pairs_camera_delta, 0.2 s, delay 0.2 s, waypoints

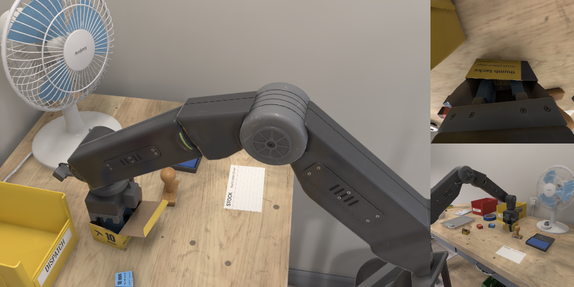R -185 144 812, 1 75 66, 16 -65 74, 28. Camera 664, -1 -75 -66

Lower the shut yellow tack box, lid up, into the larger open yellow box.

position x=+0 y=+0 z=-1 rotation rx=+0.0 ry=-0.3 rz=-0.1 grip=+9
